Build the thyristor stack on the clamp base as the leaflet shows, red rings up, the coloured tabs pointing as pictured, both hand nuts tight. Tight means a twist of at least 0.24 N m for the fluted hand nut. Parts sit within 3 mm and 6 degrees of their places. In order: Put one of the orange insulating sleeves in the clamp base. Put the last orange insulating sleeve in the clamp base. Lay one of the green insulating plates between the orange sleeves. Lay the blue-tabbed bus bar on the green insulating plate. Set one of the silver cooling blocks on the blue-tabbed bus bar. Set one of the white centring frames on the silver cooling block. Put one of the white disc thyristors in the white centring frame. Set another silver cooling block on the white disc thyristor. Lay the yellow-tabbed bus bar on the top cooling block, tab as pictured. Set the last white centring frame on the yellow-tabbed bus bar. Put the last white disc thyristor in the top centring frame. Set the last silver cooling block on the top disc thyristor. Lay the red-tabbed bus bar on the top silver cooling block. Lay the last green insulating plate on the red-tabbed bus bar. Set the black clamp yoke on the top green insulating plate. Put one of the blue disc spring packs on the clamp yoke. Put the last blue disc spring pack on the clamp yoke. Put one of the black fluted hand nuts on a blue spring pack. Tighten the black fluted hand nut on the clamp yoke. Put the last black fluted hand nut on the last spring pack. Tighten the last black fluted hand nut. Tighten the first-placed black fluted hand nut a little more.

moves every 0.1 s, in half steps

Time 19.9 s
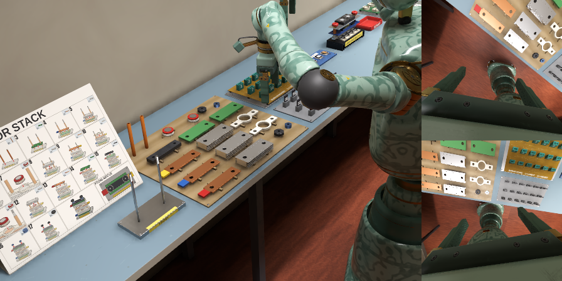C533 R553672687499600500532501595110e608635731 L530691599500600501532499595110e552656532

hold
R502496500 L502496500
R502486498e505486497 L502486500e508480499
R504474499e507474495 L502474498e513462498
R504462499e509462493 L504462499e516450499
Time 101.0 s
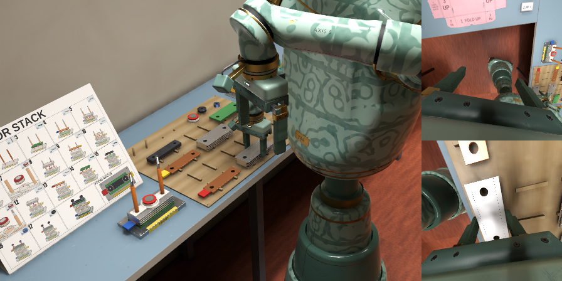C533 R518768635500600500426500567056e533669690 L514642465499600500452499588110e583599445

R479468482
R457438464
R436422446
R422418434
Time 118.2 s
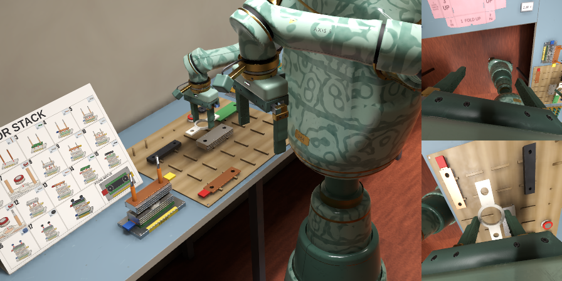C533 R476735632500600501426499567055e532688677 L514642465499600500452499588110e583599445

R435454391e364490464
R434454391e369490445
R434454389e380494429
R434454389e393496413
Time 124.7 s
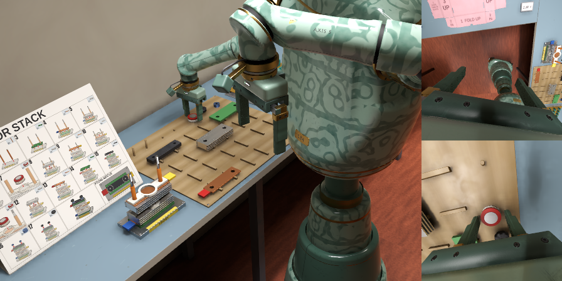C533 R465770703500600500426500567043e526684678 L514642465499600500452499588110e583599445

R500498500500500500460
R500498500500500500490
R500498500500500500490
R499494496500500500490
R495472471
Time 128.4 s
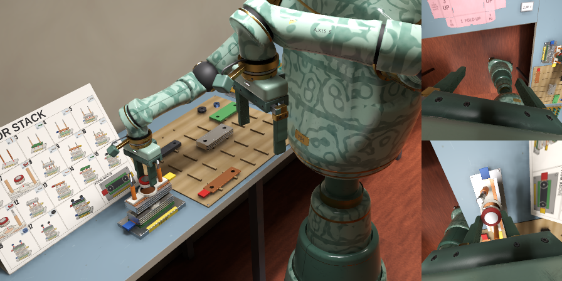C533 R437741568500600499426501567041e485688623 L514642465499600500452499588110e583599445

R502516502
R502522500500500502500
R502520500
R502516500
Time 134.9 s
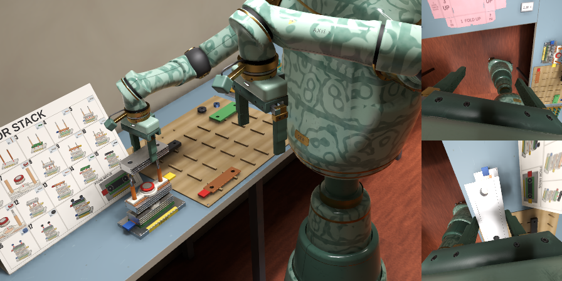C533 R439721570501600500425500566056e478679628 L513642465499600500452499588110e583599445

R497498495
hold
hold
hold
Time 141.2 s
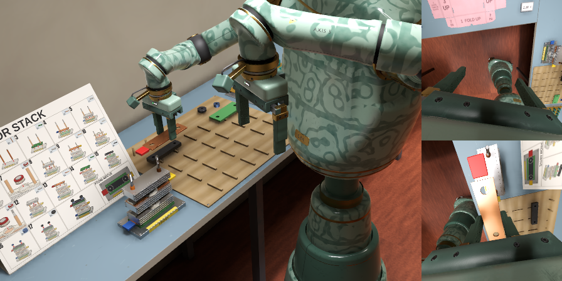C533 R454711579501600500425501566040e479676642 L514642465499600500452499588110e583599445

R418562443
R434554456
R464532475
R489512494
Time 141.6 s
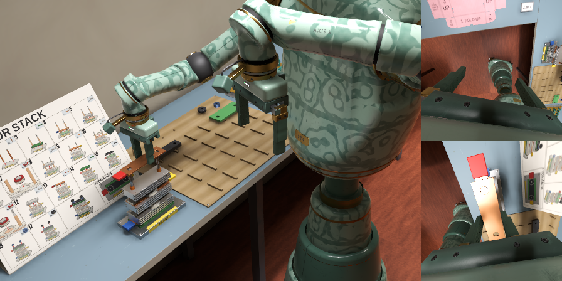C533 R438723568501600500425501566040e480682626 L513642465499600500452499588110e583599445

R500502502
hold
hold
hold
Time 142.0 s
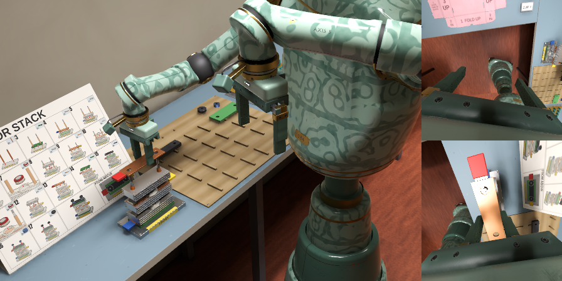C533 R437723568500600500425500566040e480682626 L514642465499600500452499588110e583599445

R500516500500500502500e509516495
R502536500e515522493
R502550500e517522493
R500550500e517518493
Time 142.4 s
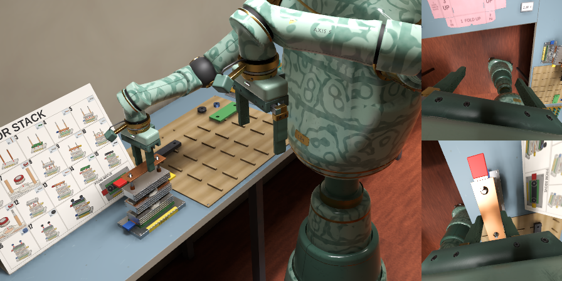C533 R437730568500600500425500566040e482686624 L514642465499600500452499588110e583599445

R502542500
R502528500
R500520502
R502516500
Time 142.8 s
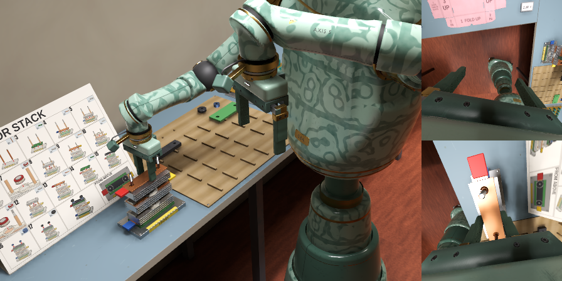C533 R437738568500600500425500566040e485688624 L514642465499600500452499588110e583599445

R502510500
hold
hold
hold
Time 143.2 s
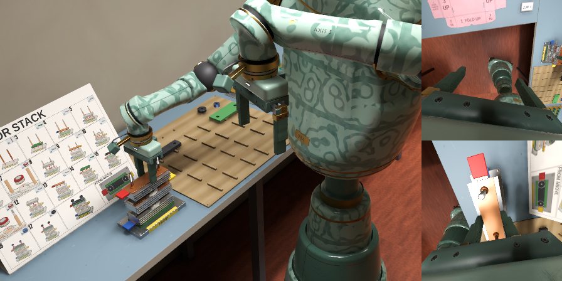C533 R438739568500600500425500566040e485688623 L514642465499600500452499588110e583599445

R500502500500500500515
hold
hold
hold
R502494502
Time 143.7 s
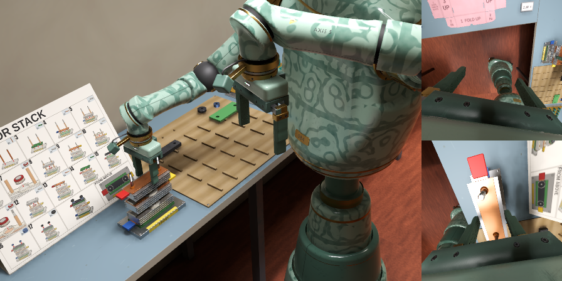C533 R437739568500600500425500566055e485688623 L514642465499600500452499588110e583599445

R504460503
R508424510500500500515
R531424542
R554448576500500498504
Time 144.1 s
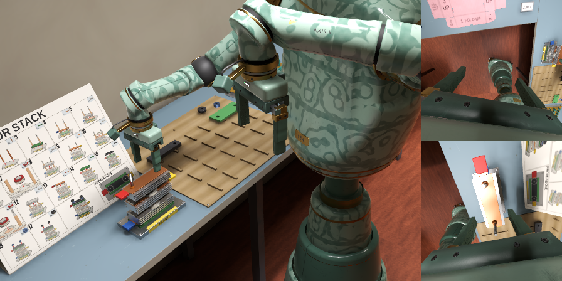C533 R440727572499600499425500566070e483686630 L514642465499600501452499588110e583599445

R562478602
R559494618e537488624
R552504621e550484622
R550508622e559472618
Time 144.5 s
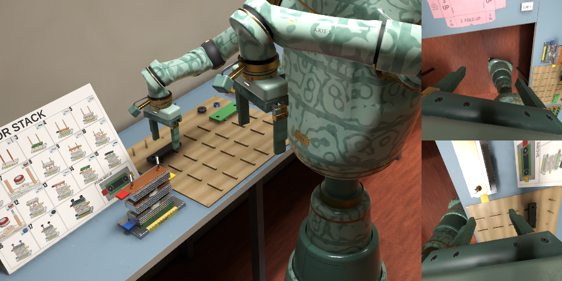C533 R452725595499600499425500566074e491683655 L514642465499600500452499588110e583599445

R548510624e565460615
R548514622e571450608
R547516618e574446598
R543518613e582460577
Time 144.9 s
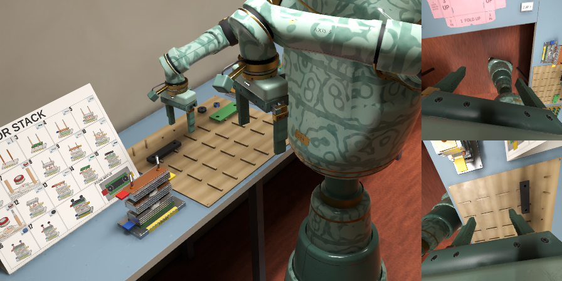C533 R462728620499600499425500567074e507673678 L514642465499600501452499588110e583599445

R541522613e600486558
R543526617e617506540
R546532622e626516524
R547536626e629530504
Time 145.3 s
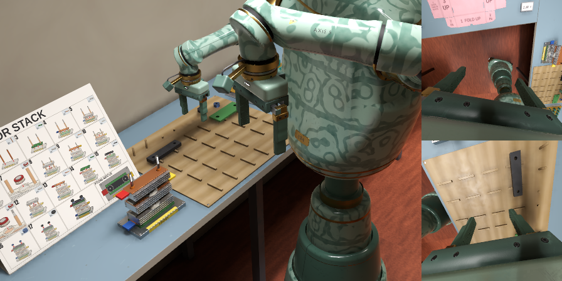C533 R472733644499600499425500566074e530673687 L514642465499600501452499588110e583599445

R545542626e617532490
R546546624e600524485
R547550626e584516482
R547552626e568512481
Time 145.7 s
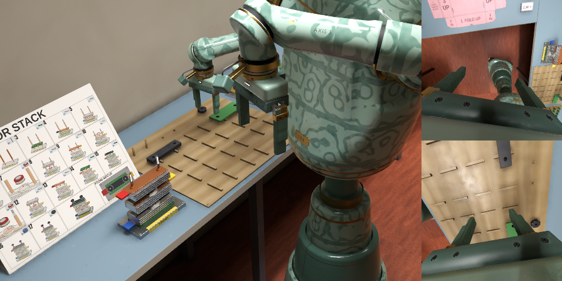C533 R481742670500600500425500567074e552678684 L514642465499600501452499588110e583599445

R548556624e552512481
R548558624e536512482
R546558622e519514485
R545558617e504514489
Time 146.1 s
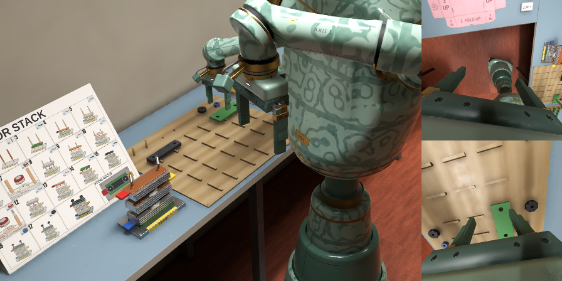C533 R491754696500600500425500567074e560681681 L514642465499600500452499588110e583599445

R535546591
R526532561
R513516531
hold
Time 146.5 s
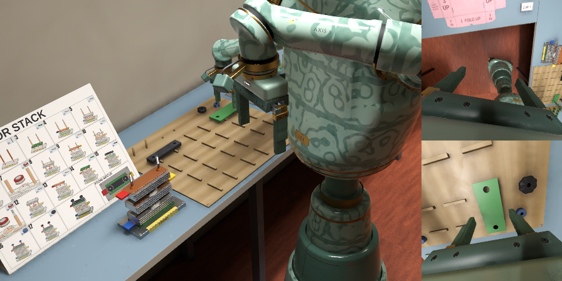C533 R497761710500600500425500567074e558682680 L514642465499600500452499588110e583599445

R502502500
hold
hold
R500500500
R500506500
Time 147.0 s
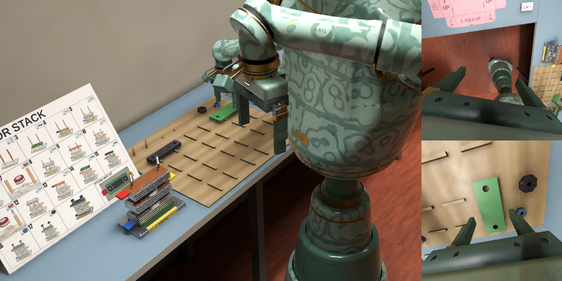C533 R497761710500600500426500567074e559682680 L514642465499600500452499588110e583599445

R500526500
R500538500500500500496
R500536500
R500524500
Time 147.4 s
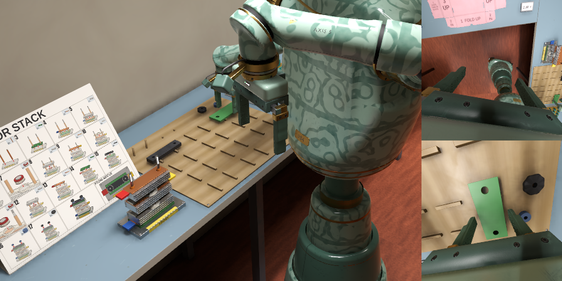C533 R497768710500600500426500567070e556685678 L514642465499600500452499588110e583599445

R500510500
R500502500500500500460
R500500500500500500460
R500500500500500500490
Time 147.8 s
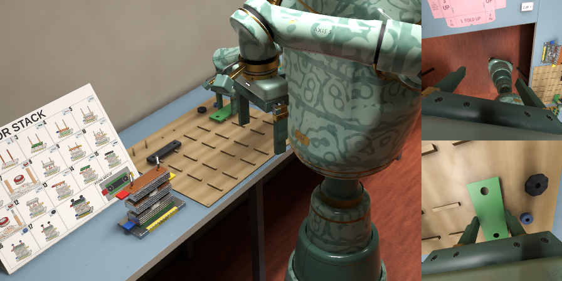C533 R497769710500600500426500567055e555686678 L514642465499600500452499588110e583599445

R500500500500500500490
R496490489500500500490
R486468463
R473448432
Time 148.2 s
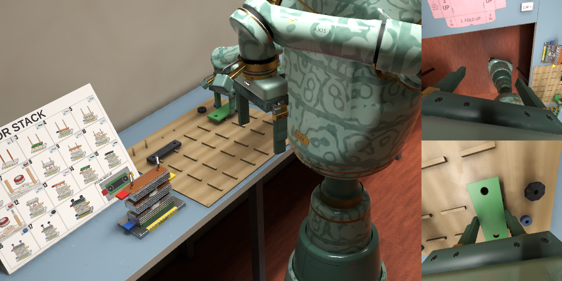C533 R495765705500600501426499567055e557685678 L514642465499600500452499588110e583599445

R464446404e510496502
R455448385e496502499
R454452380e482504501
R452452378
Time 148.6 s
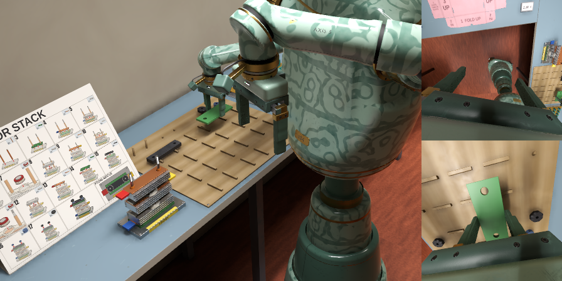C533 R485754682500600501426499567055e557684678 L514642465499600500452499588110e583599445

R454452380
R452450380
R452450380
R454452380e416500502
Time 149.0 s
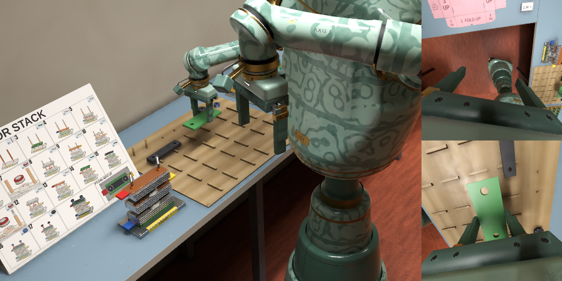C533 R475744657500600501426499567055e545684681 L514642465499600500452499588110e583599445

R454452380e403498496
R451452382e394492492
R451450382498500500500e383488482
R451450382e384488468
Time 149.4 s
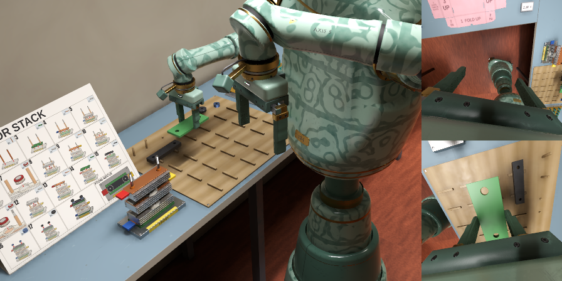C533 R466736635500600501425500567055e523683679 L514642465499600500452499588110e583599445

R451450384e386492452
R451448384e393500435
R453450384e400504420
R451452382e408504407
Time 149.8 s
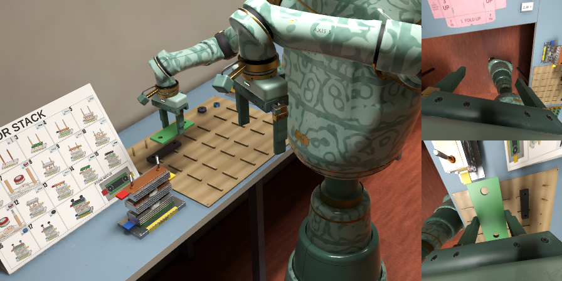C533 R454725608500600500425500566055e500682666 L514642465499600500452499588110e583599445

R450458380e416502396
R450470378e429504384
R450488376e446510375
R450504378500500502500e464512370
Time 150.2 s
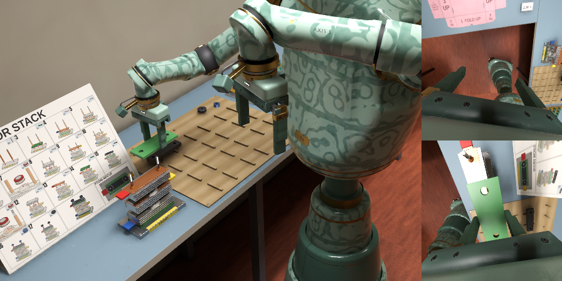C533 R444720585501600500425501566055e485683642 L514642465499600500452499588110e583599445

R457516395e482512383
R469518422
R486510461
hold
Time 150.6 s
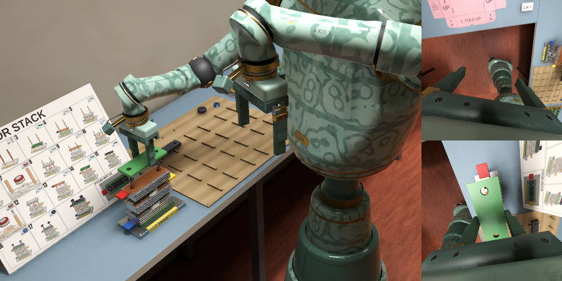C533 R437723568500600500425500566055e481684623 L514642465499600500452499588110e583599445

hold
hold
hold
R500524500
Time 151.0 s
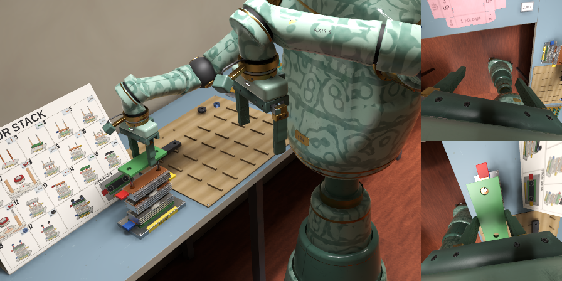C533 R437724568500600500425500566055e482685624 L514642465499600500452499588110e583599445

R500548500
R500556500
R500552502
R502538500
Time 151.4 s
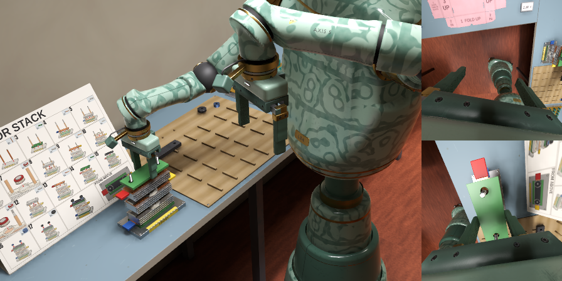C533 R437735568501600500425501566055e485688622 L514642465499600500452499588110e583599445

R502526500
R500512500
hold
hold
hold
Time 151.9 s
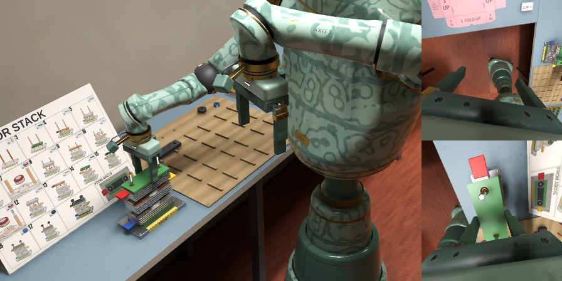C533 R437738568500600500425500566055e486689622 L514642465499600500452499588110e583599445

R502500500500500502515
hold
hold
R500500502
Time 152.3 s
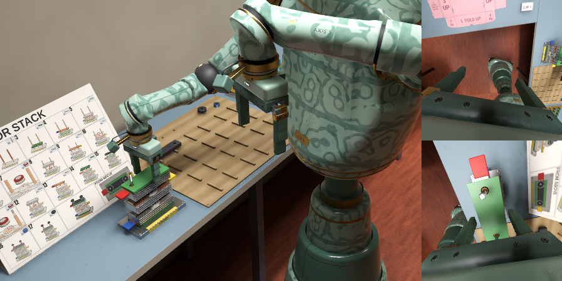C533 R438738568500600500425500566070e486690622 L514642465499600500452499588110e583599445

R510486514
R531460534
R550450563498500498500
R561460594e524496610
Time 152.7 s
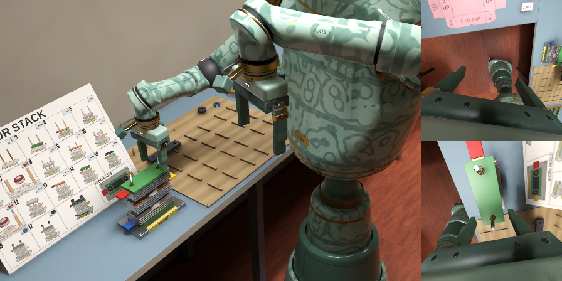C533 R444730578499600499425500567070e487690632 L514642465499600501452499588110e583599445

R553490617500500498495e538496618
R525524624e551500604
R499550626502500498492e554502584
R483564625e552502566
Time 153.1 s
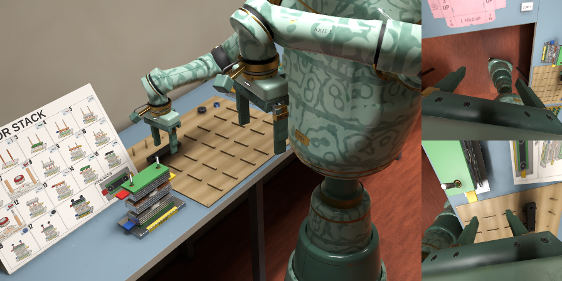C533 R449736603500600499425500567061e497690654 L514642465499600501452499588110e583599445

R477568622500500498495e548500553
R475568620500500500500e540498541
R473570621502500502496e533498534
R473570619e524498524
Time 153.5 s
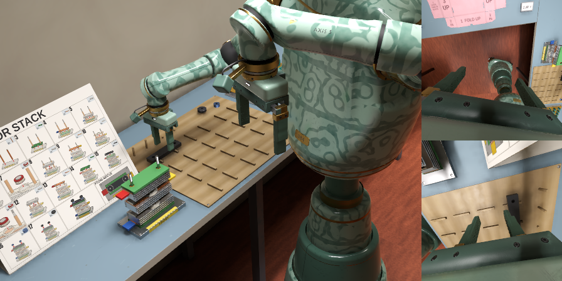C533 R444751629500600499425501567052e506689663 L514642465499600500452499588110e583599445

R477562610502500500497e513498517
R481550588e507498507
R488534559
R494514525
